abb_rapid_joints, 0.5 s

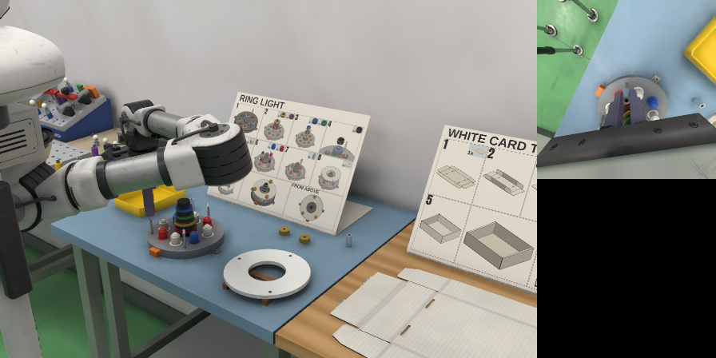R joints 60 102 -84 137 -78 86 -59, 558 60 88, 0 0 -100, 68 73 0, 12. Torso joints 594. Base. Camera -219 -927 668, 72 58 -38, 62 -78 -2
MoveAbsJ [59.6,101.6,-83.6,137.4,-77.6,85.6,-58.8], vmax, fine, tool0;
g_MoveTo 12.2;
Set_torso [593.8];
Set_base [0.0,0.0,0.0];

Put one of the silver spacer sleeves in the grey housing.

MoveAbsJ [58.6,98.7,-90.0,138.2,-84.4,83.5,-57.5], vmax, fine, tool0;
g_MoveTo 0.0;
Set_torso [595.0];
